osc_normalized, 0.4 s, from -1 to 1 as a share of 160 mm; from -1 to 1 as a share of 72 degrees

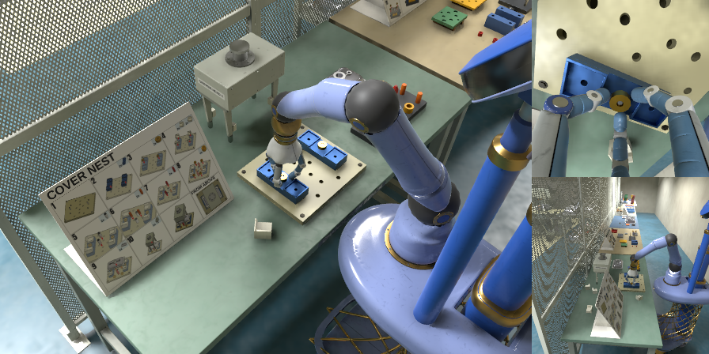R 442 77 58, 1 2 -100, -99 11 -1, 31, tips 0 -23 146, 21 12 147, -21 12 146. Base. Camera -164 778 1146, 45 -47 -76, -72 -69 0

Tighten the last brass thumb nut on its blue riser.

[0.002, -0.002, 0.030, 0.000, 0.000, 0.131, 0.48, 0.000, -0.019, 0.005, -0.009, -0.002, 0.001, 0.000, 0.000, 0.000, 0.000, 0.000, 0.000]
